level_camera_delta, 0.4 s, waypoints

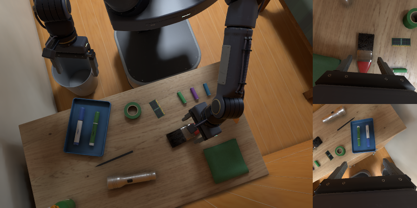R -249 792 300, 4 91 -41, -99 9 11, 110. L 124 926 131, -33 93 -16, -45 -1 89, 78. Camera 1740, 0 97 23, 100 0 0

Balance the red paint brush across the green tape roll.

R500500500500500500499 L498513499499499500500
